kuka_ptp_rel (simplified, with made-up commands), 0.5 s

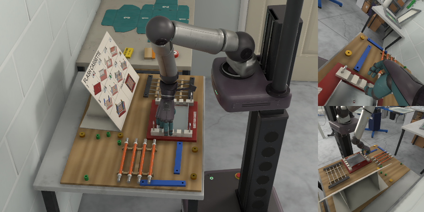R joints -15 67 -31 125 -75 -63 -2, 333 18 70, -1 -6 -100, 24 97 -6, 33, tips 15 22 124, 24 71 126, 6 70 126, -10 40 65, -21 39 59. Torso joints 797. Base. Camera 482 1424 1345, -6 -77 -63, -100 9 -1

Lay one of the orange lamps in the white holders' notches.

PTP_REL {A1 -2.06, A2 -3.54, A3 3.59, A4 0.86, A5 12.92, A6 5.13, A7 10.96}
GRIP(33.4)
SET_little({little_x -0.4, little_y 0.1, little_z 1.0})
